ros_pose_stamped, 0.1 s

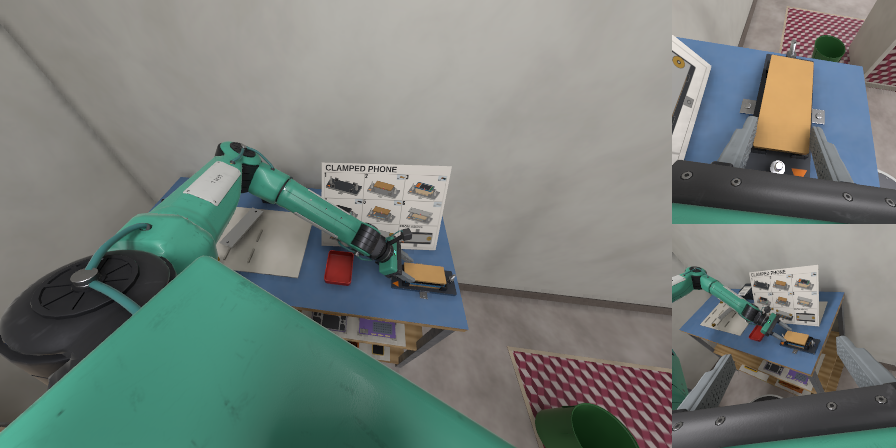R 379 -406 1373, 44 78 -45, 81 -56 -18, 110. L 533 9 924, 30 -68 -67, -93 -37 -3, 57. Base. Head 30 50. Camera 121 37 1560, 55 32 -77, 50 -87 0
right_pose: {position: {x: 0.3793, y: -0.4056, z: 1.3728}, orientation: {x: -0.775, y: -0.353, z: -0.423, w: 0.310}}
right_gripper: {position: 0.1100}
left_pose: {position: {x: 0.5333, y: 0.0086, z: 0.9244}, orientation: {x: 0.753, y: -0.518, z: 0.345, w: 0.215}}
left_gripper: {position: 0.0566}
base: {forward: 0.0000, left: 0.0000, turn_left: 0.000}
head: {pan: 0.523, tilt: 0.873}

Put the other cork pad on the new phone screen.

right_pose: {position: {x: 0.3793, y: -0.4056, z: 1.3727}, orientation: {x: -0.775, y: -0.353, z: -0.423, w: 0.310}}
left_pose: {position: {x: 0.5331, y: 0.0089, z: 0.9215}, orientation: {x: 0.753, y: -0.517, z: 0.346, w: 0.214}}
left_gripper: {position: 0.0404}
